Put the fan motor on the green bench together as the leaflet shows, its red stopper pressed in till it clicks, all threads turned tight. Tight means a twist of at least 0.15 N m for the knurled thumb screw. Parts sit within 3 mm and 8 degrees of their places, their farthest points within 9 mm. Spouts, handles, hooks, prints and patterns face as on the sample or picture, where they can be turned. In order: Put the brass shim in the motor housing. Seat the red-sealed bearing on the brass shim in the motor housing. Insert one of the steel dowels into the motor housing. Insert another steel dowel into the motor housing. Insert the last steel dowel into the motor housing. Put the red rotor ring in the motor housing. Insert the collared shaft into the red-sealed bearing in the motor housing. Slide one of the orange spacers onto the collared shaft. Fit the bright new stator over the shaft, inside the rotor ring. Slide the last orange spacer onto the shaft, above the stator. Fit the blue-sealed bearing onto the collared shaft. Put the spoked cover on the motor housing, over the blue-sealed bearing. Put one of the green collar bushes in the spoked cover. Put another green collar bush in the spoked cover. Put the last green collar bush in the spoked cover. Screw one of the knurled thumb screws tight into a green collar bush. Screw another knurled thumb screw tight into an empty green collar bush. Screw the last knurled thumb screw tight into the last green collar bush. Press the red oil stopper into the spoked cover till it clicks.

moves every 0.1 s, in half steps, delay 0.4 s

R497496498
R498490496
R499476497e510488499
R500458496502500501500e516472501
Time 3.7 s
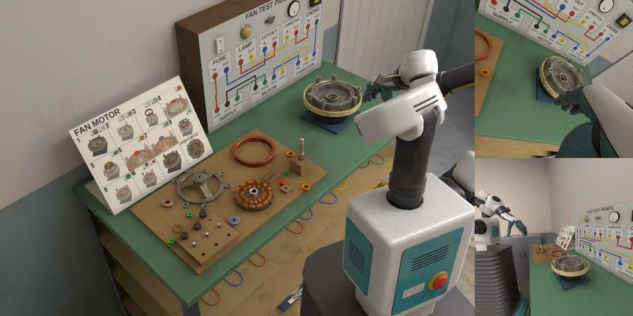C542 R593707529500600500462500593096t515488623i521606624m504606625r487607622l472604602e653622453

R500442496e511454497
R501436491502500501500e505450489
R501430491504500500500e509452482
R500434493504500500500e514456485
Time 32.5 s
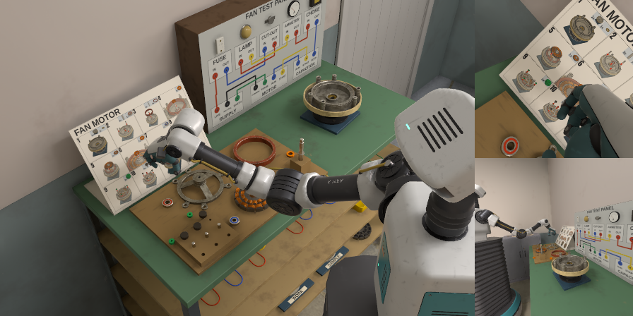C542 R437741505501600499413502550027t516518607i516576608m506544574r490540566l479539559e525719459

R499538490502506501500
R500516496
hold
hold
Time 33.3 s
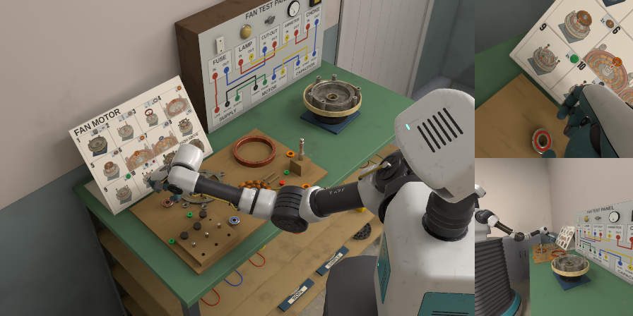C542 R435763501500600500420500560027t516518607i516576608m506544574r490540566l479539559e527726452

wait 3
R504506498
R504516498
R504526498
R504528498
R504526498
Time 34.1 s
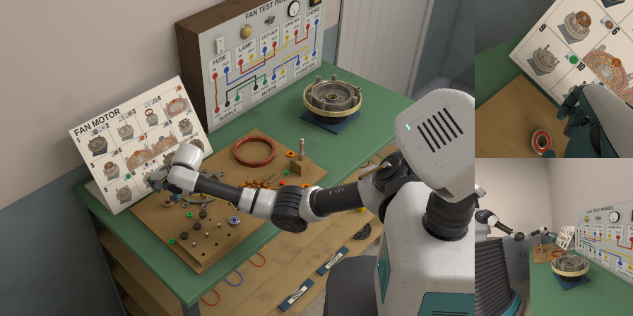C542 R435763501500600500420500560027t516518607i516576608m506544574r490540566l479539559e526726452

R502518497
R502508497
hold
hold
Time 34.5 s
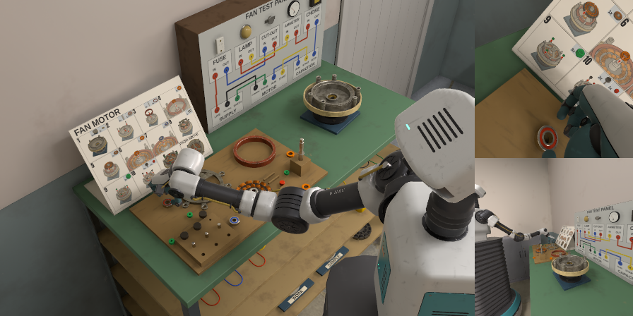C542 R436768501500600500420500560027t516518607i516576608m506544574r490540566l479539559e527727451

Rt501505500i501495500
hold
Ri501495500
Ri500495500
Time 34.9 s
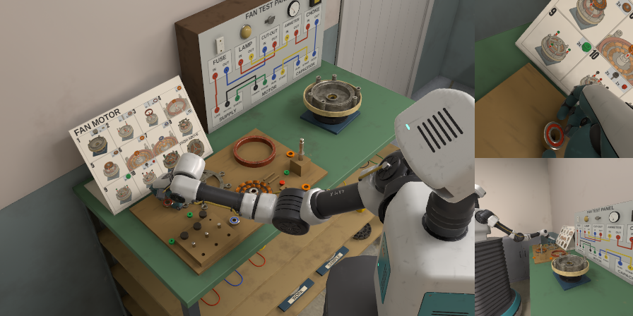C542 R436771501500600500420500560027t516518607i516576608m506544574r490540566l479539559e527727451

R501496498t500501500i500495500
Rt500502500i500495500
Rt500501499i500498499
Rt500506498i501495497m500500498r500501498l500500498
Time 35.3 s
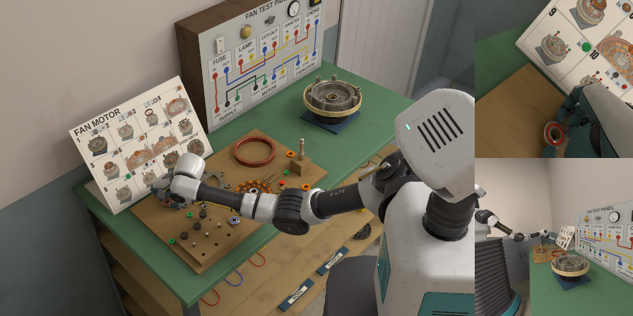C542 R436771501500600500420500560019t517523607i517570608m506544574r490540566l479539559e527727451

Rt501510496i502491495m500500497r500500497
Rt501511497i502490496m500500497l500500497
Rt501512496i502488495m500500497r500500497
Rm500500497r500500497l501501498
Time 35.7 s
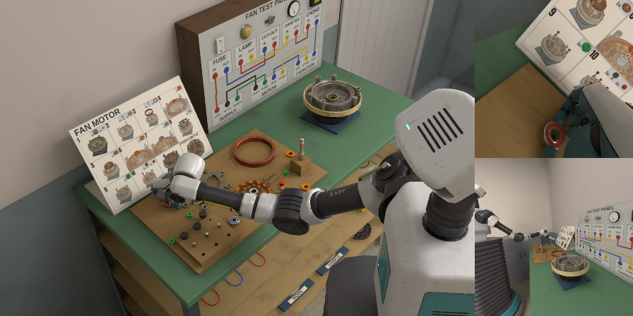C542 R436771501500600500420500560017t517523606i517567608m506544574r490540566l479539559e527727451

Rm500500497l501501498
Ri502488495m500500497r500500497l500501498
hold
Rm500500497r499500497l500500498
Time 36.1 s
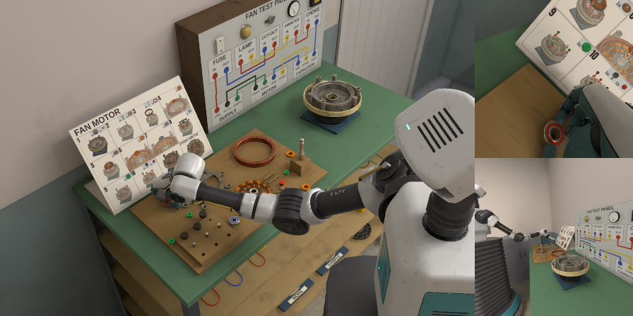C542 R436771501500600500420500560016t517524607i518567607m506544570r491540562l479540556e527727451

hold
Rm500501497r500501498l500501498
R501498498
hold
Rr499501499
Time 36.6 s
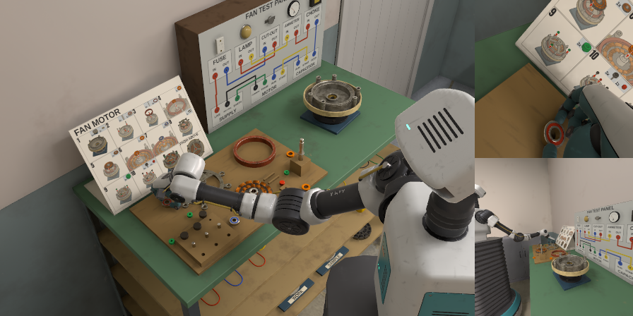C542 R436771501500600500420500560016t517525607i517567607m506544566r490540559l479541553e527727451

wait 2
R503486499r500502499l500500499
R503468499
R503438502502498501500
R505412508502494501500
R507392511500492500500
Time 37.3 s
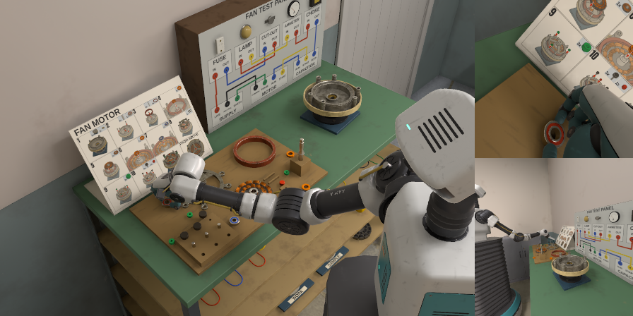C542 R436771501500600500420500560016t517525607i517567607m506545563r490542556l478542551e527727451

R508386514500488500500
R508390514500488500500
R506400513500488500500
R506426509498492499500
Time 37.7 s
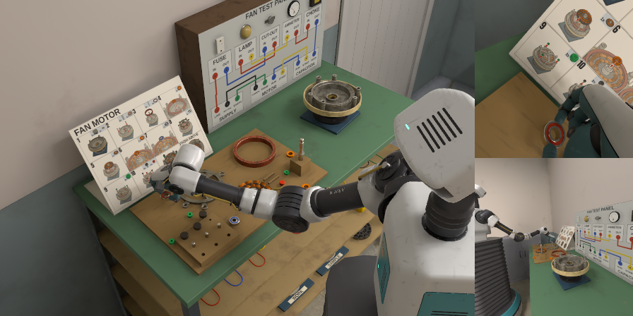C542 R436761502500600500419500558016t517525607i517567607m506545563r490543555l478542551e527726453

R504452505
R502476501500498500500
R501488498
hold
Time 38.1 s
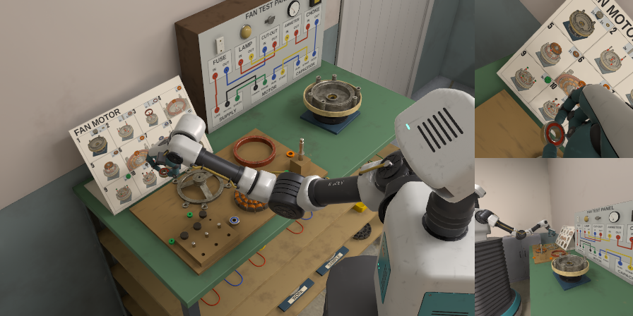C542 R437740505500600501414499552016t517525607i517567607m506545563r490543555l478542551e525720459

hold
hold
B499499498
B498495494
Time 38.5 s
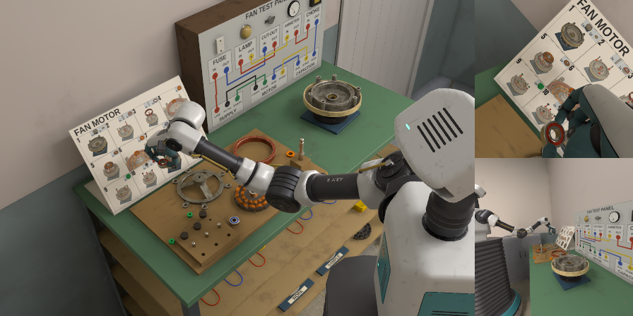C542 R437734506500600500413500550016t517525607i517567607m506545563r490543555l478542551e524717461

B495489487
B492482480
R507498504 B488477474
B486472468
B484468462
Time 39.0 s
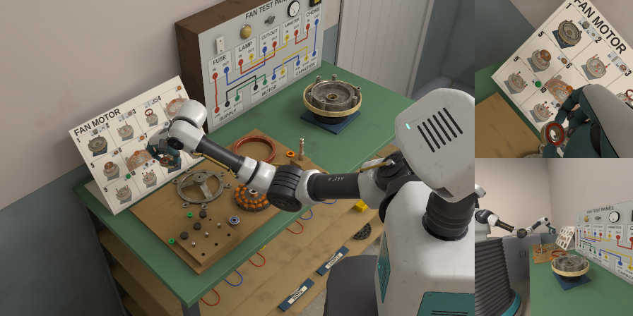C542 R439734509500600500414500551016t517525607i517567607m506545563r490543555l478542551e525717462

B482465458
B480462455
B479460452
B478458450
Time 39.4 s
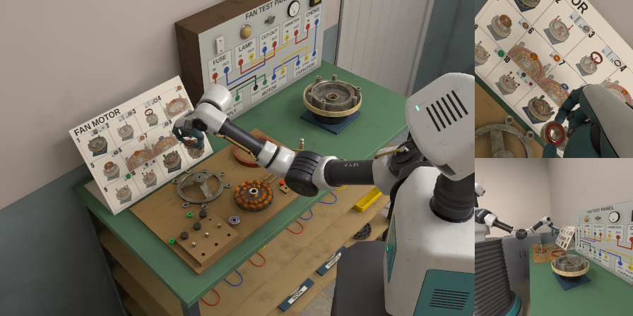C542 R458734530500600500418500558016t517525607i517567607m506545563r490543555l478542551e538717474

B477458449
B478458450
B479460452
B480462455
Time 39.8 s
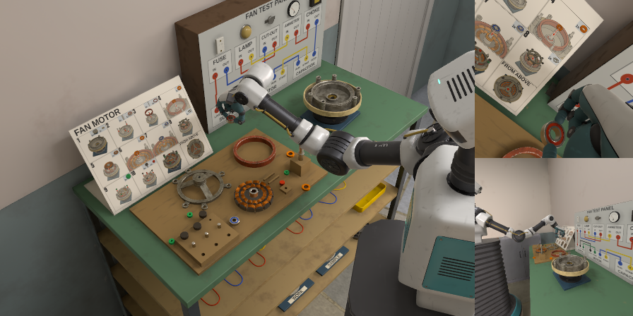C542 R491734560500600500427500568016t517525607i517567607m506545563r490543555l478542551e562717493

B481465457
B484468462
B486472467
B489477474
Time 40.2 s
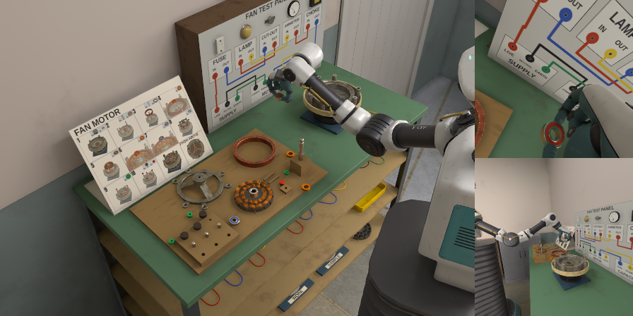C542 R527734585500600500437500577016t517525607i517567607m506545563r490543555l478542551e591717511

B491483479
B494489486
B497495493
hold
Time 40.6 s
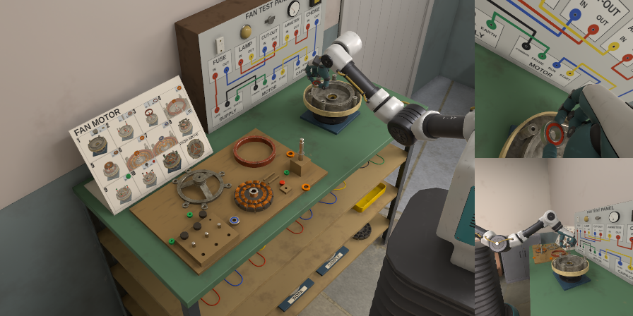C542 R560734602500600500446500584016t517525607i517567607m506545563r490543555l478542551e616717521

hold
hold
hold
hold
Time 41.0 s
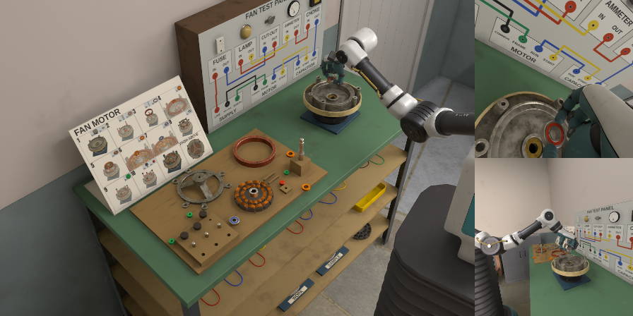C542 R574734608500600500450500586016t517525607i517567607m506545563r490543555l478542551e625717524

hold
hold
hold
R504506498500498500500
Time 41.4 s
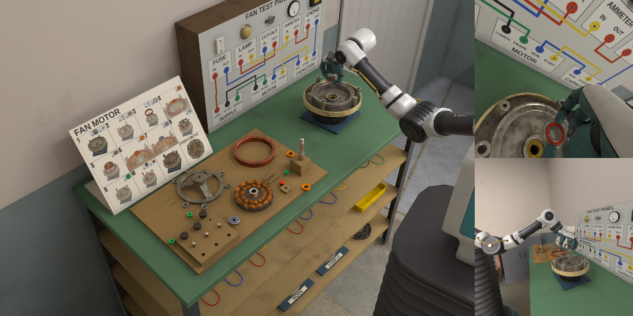C542 R573734607500600500450500586016t517525607i517567607m506545563r490543555l478542551e625717524

R509518501500496500500
R517538503500494500500
R518552504500492500500t501512495i502488496
R512548503500494500500
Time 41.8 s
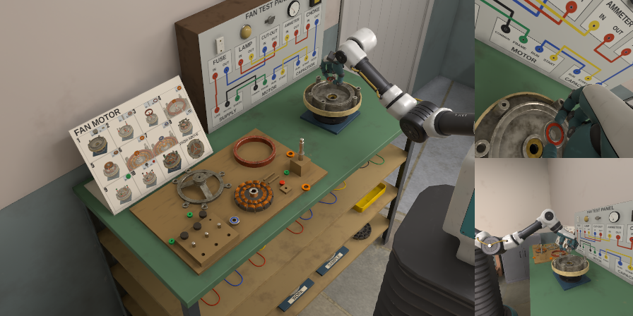C542 R573734608500600500450500586016t517525607i517567607m506545563r490543555l478542551e626717524

R506532499
R499512497
hold
hold
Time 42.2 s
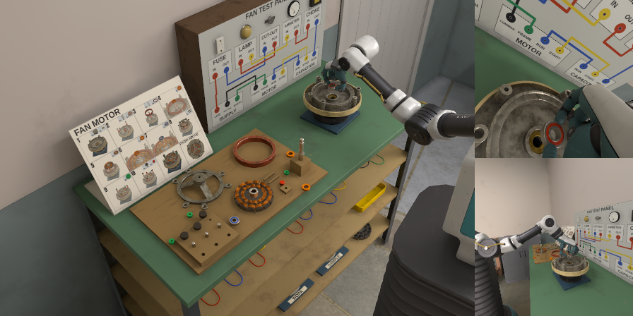C542 R576742609500600500446500584016t517525607i517567608m506545563r490543555l478542551e629719524

hold
R502504497499500502500
R502512497496500502500
R502516497
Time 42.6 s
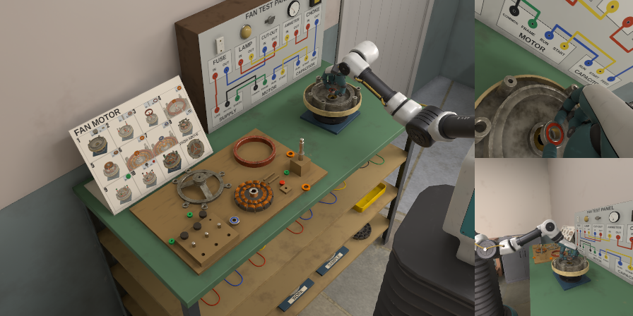C542 R576747609500600500445500584016t517525607i517567608m506545563r490543555l478542551e630721523

R501512498497500501500
R502512497
R500508496
R500508496
R502512497
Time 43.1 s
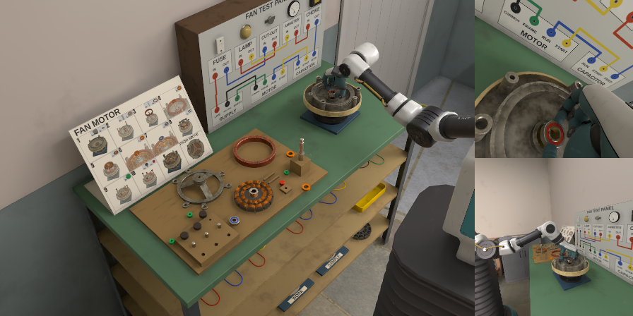C542 R577749609499600498445501584016t517525607i517567608m506545563r490543555l478542551e631721523

R503518495
R503524495
R503528495
R504532493
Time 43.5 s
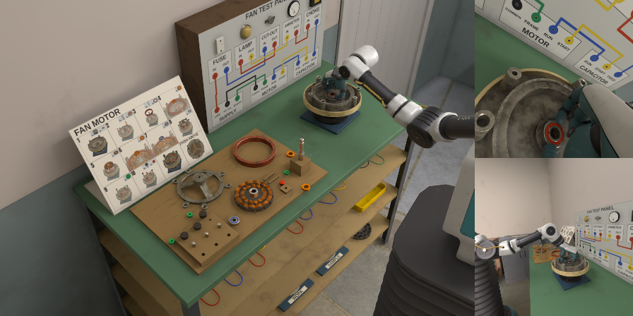C542 R577751609499600498445501584016t517525607i517567608m506545563r490543555l478542551e631721523

hold
R504532493
hold
hold
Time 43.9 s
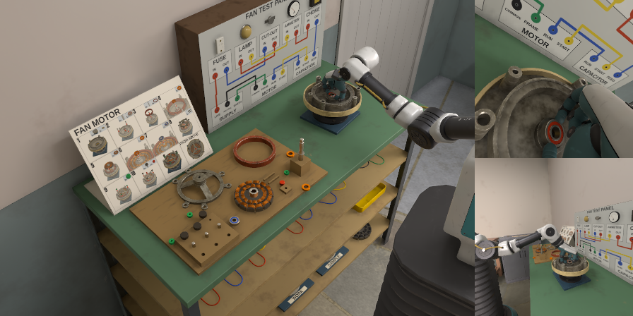C542 R577752609498600499445500584016t518525606i518568607m506545563r490543555l478542551e631722523

R501524494t500510497
R500514496
R500506496t500509498i501488497
R502498497t500507498i501491498
R502496497t500502499i501497499
Rt500499499i500501500
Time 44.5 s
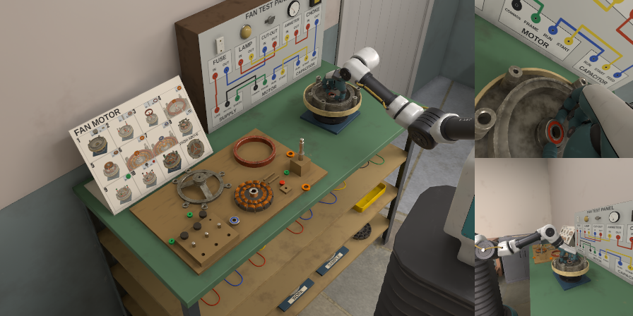C542 R577752609498600499445499584016t518525606i518568607m506545563r490543555l478542551e631722523

Rt500496500i500503499
Rt499495500i499504500
hold
hold
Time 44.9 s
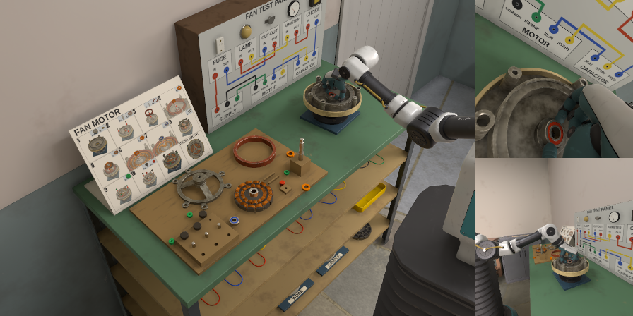C542 R577752609499600498445501584016t518525606i517568607m506545563r490543555l478542551e631721523

Ri500502501
R499496497
R498492499
R500488500503498499500i500502500
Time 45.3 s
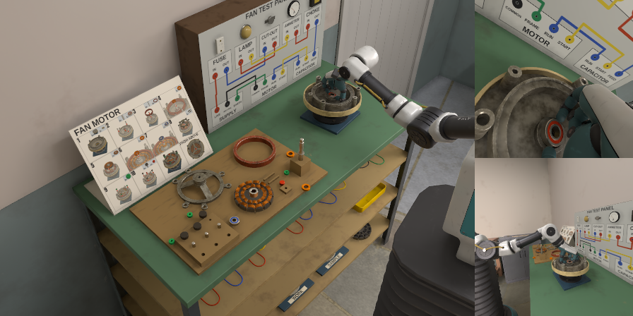C542 R577752609499600497445502584022t517521606i517571606m506545563r490543555l478542551e631721523

R500484500506498499500m500500501r500499501l500500501
R503484499t500505500i500494500m500499511r500497511l501497509
R501482498t501511500i501489501m500499511
R501484498t501511500i501489501
R499486497t500508500i500495500r500500502
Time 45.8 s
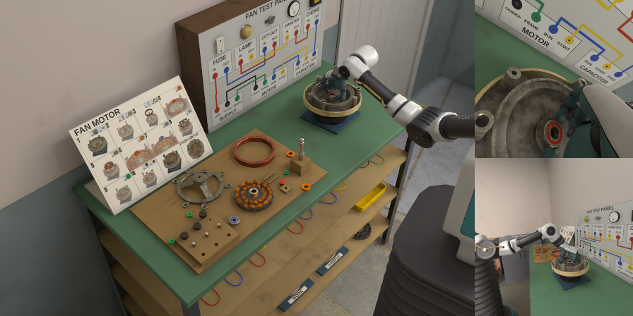C542 R577751609499600497445502584024t517520606i517573607m506545563r490543555l478542551e631721523

R500490496t500505500i501495500
R502494497t500504500
R502498497t500495499i501497499
R501500498t500499498i501494497m500500498r500500498l500501498
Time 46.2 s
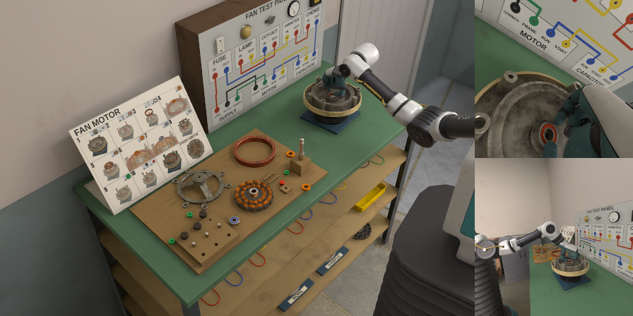C542 R577749610500600500445500583013t517527606i517566608m506543573r490540565l479539559e631721524

R499500497t500502500i500499500m500500501r499500500l500501500
R499500497t500503501m500500501r500500501l500500501
Rt500502501r500500501
R500500496t500502499i500497499m500500499r500500499l501500500
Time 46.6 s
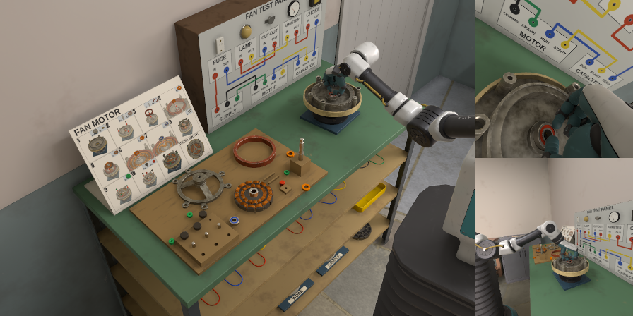C542 R577748609500600500445500583003t518533606i519560608m506544574r490540566l479539559e631721524

R500500496t500501500i499500500m499500500r501500500
R501506498m500500501r501500500
R501510498m500500501r500500501
R500512496
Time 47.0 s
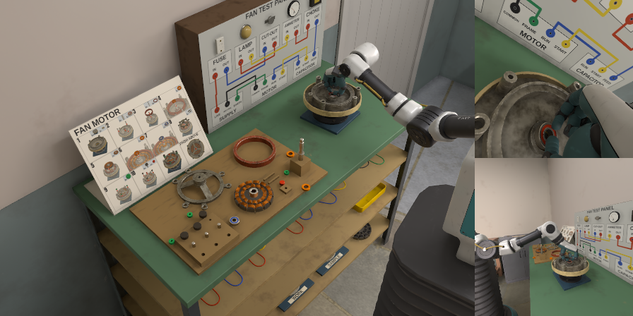C542 R577749610500600500445500583002t518534606i519558608m506544574r490540566l478539560e631721524

R501518494i500501501
R501524494i500502501
R502530492
R502534492i499502503
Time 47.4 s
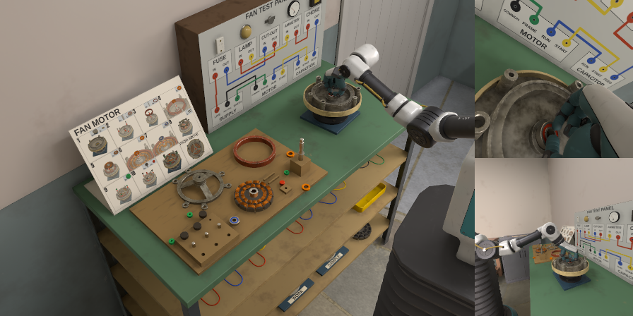C542 R577750610499600500445500583000t518535606i518558607m506543575r491540566l479539559e631721523

R502536492i499502502
R502534492t501502501i500498501m500500498r500500498l500500499
R502534492t501505499i501495499m500500497r500500497l500500497
Rt501507498i501494498m500500497r500500497
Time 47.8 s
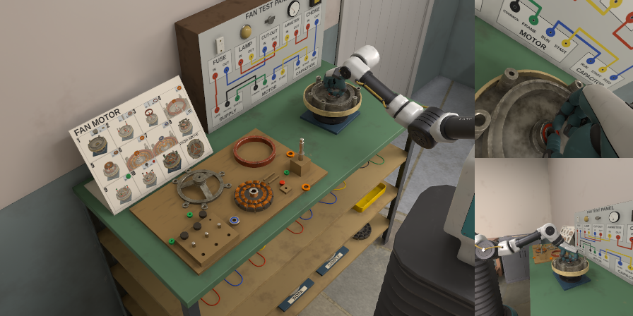C542 R577750610498600501445498583000t517537604i519558606m506543575r490540566l479539559e632721523

Ri500496500m500500497r500500497l500500497
Rt501502501i500499502m500500497r500500497
R502522492t501500502i500500503m500500497r500500497l501501498
R501516494m500500497r500500497l501501498
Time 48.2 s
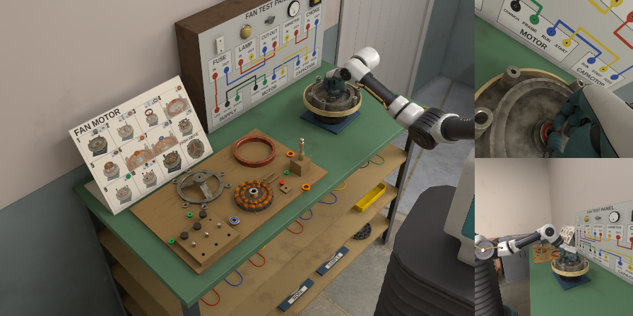C542 R577751610498600502445498583000t518540603i519555604m506543573r490540565l479539558e632722523

R500504496t500499502i499501503m500500497l500501498
R499490494498500496500t500497503i499502504m500500497r500501497l500500498
R499478494m500500499r500500499l500500499
R499472497t500495502i499505503m500500502r500500502l500500502
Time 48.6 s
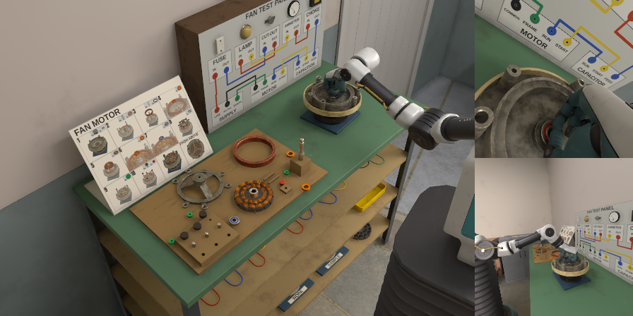C542 R577752610498600501445498583000t518542602i520554602m506544569r490540561l479540555e632722523

R500476496t500492502i499507502m500500507r500500504l500499506
Rt500492502i499507501r500500504
R500492496t499494501m500500505l500500503
Rr500500502l500500502
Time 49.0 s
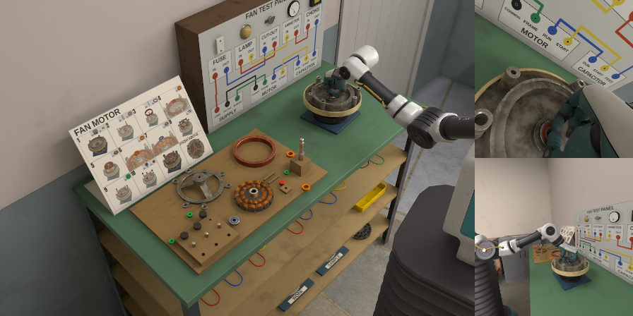C542 R577751609500600500445500583000t518540604i519554605m506544566r490540558l479540553e631721523

Rt500499500m500500502r500500502
Rt500505500i500496500r500500503
R502500497t500503499i500497499m500501500
R502502497t500504500i500496500
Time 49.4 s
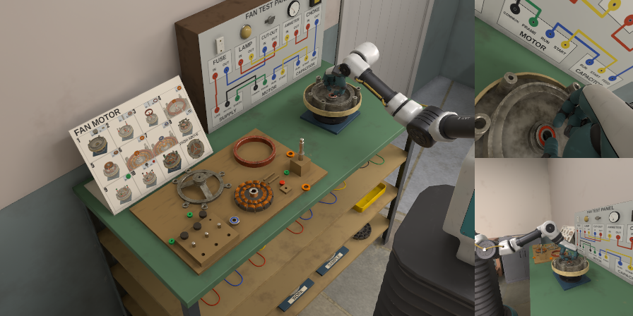C542 R577748609500600500445500583007t518531607i518563608m506543573r490540563l479540558e631721524

Rt500501499i500498499m500500499
R499498497t500502500i500499500m500500501
R499504497t500501499i500497499m500499500r500500499
R499510497t500501500i500500501m500500501r499500500
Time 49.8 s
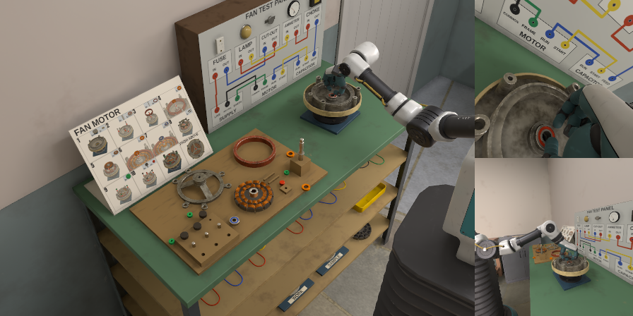C542 R577748609500600500445500583004t517533607i518561608m506543574r490540566l478539559e631721524

R500516496t500502499i500497499m500500499r500500499
R500516496t500500501i500501501m500500501r500500501
R503516495
R504522493t500499501m500500501
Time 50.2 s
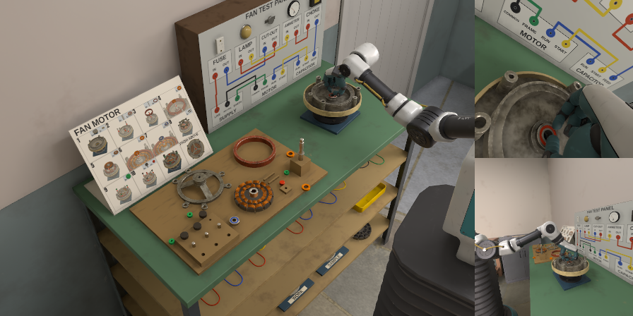C542 R577749609500600500445500583001t517535606i518559607m506544574r490540566l478539559e631721523

R504530493
R504536493i499502502
R505542491t500498502i499502503
R505546491i499502502
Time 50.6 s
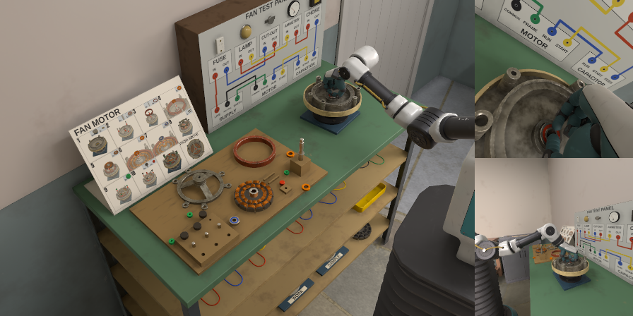C542 R577751609499600501445499583000t518536605i519557607m507543574r490540566l478539559e631722523

R505548491t501502501i500498501m500500498r500500498l500500499
Rt501505499i501495499m500500497r500500497l501500497
Rt501506499i501494500m500500497r500500497
Rm500500497r500500497l501501497
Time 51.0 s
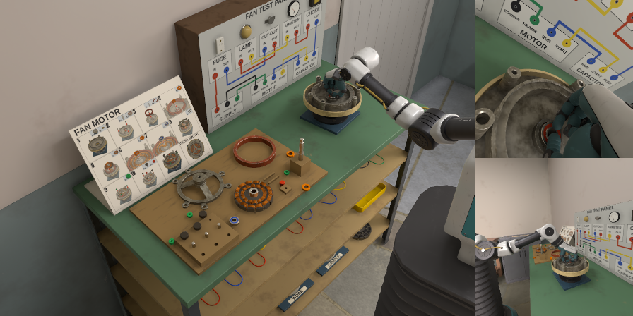C542 R577751609498600502445497583000t517537604i519558605m507543575r490540566l478539559e632722523

Rm500500497r500500497
R501538491m500500497r500500497l500500498
R500530493m500500497r500500497l500500498
R500518493
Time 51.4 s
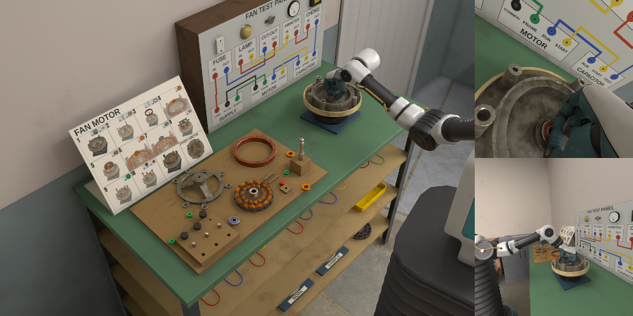C542 R577752609498600502445497583000t518541601i520554602m507543572r490540564l479540557e632722522

R499500494t500501502i499499503m500500497r500501497l500501498
R499490497i499500503m500500497l500501498
R499484497t500499502i499501503m500500497l500501498
R499478497t500498501i499502502m500500499l500500499
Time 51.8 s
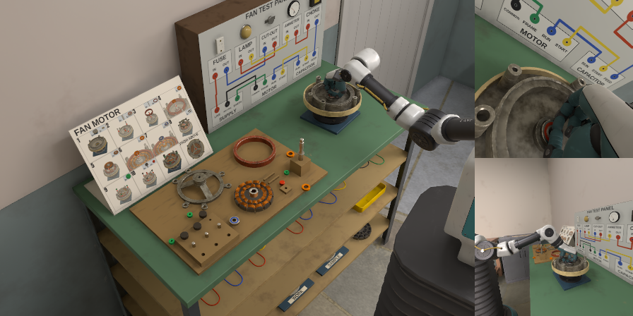C542 R577752609498600502445497583000t518542601i520554602m507543568r490540560l479540554e632722523

R500472496t500495502i499505501m500500502r500500503l500500501
R500462496t500492502i499508502m500500507r499502505l500499504
R500446496t500491502i499508502r500500507l501498507
R499434497t500494501i499505501m499500506
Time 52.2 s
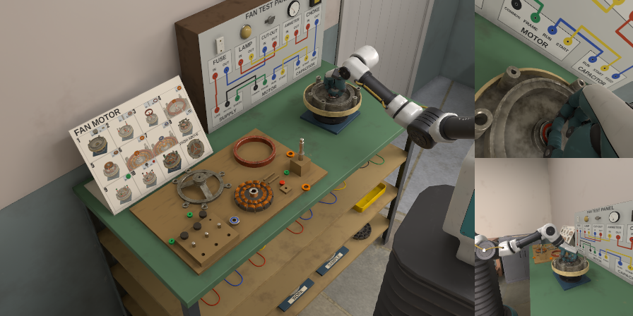C542 R577751610500600500445500583000t518541604i519554605m507543565r490541557l478541552e631722523

R501432498m499500504r500498503l500499504
R501440498r500500502
R502456497r500500501l500500501
R500476496
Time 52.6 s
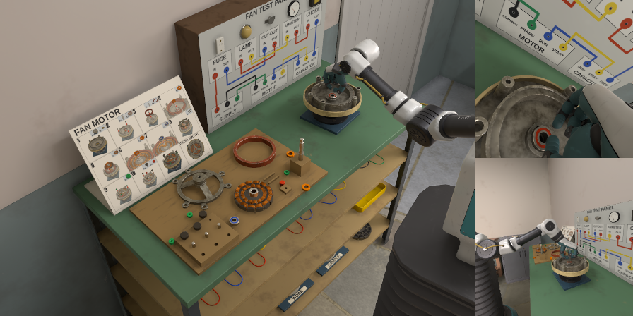C542 R577744609500600500445500583004t518533606i518561608m507543570r490541562l479540556e631720524

R500488496
R499494497
hold
hold
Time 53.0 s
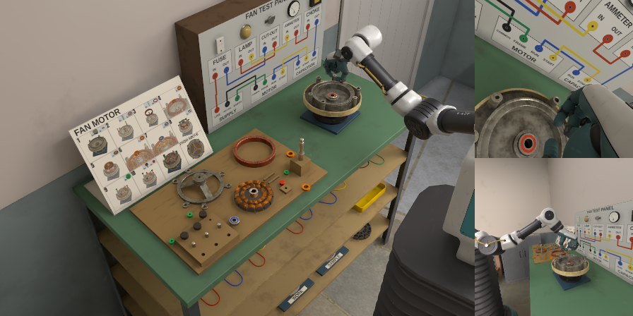C542 R577733609500600500445500583008t518530607i518564608m506543574r490540566l478539560e629716527

hold
Rt500497504i499504506
Rt500486514i497517515
Rt501474518i497532516
Rt499465512i499534508
Rt499472502
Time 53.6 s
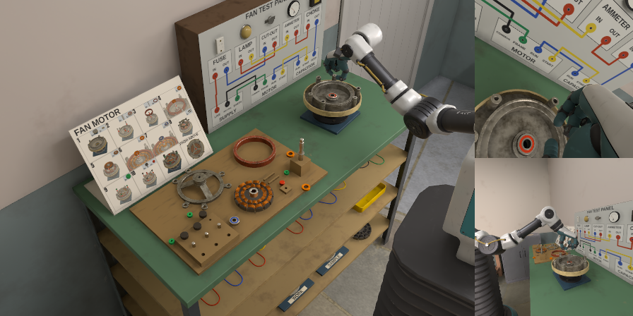C542 R577732609500600500445500583008t518530607i518564608m506543574r490540566l479539560e629715527

Rt497484498i501509498
hold
hold
hold
